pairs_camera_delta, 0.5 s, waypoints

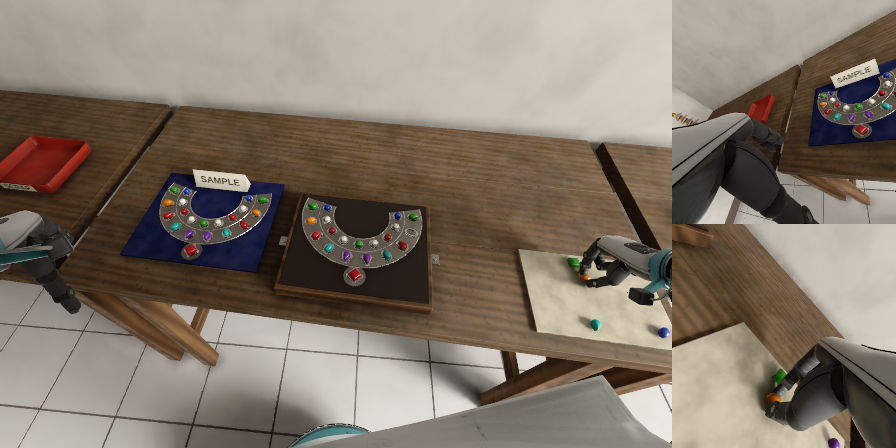R 497 101 637, 0 59 81, -3 -81 59, 3, tips 15 33 125, 16 58 126, 7 44 72. L -371 63 445, -1 59 81, 53 69 -50, 96, tips 15 12 123, 21 -106 124, 4 -106 125. Base. Head -12 53. Camera 593, 0 -60 -80

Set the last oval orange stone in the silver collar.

R: position x=-13 y=-17 z=-17 rotation rx=+0.0 ry=+2.7 rz=+3.6 grip=-2 thumb thumb_x=+1 thumb_y=+2 thumb_z=+0 index index_x=+0 index_y=-2 index_z=-1 middle middle_x=+0 middle_y=+0 middle_z=+0 | L: position x=+0 y=+0 z=+0 | base forward=+0 left=+0 turn_left=+0.0
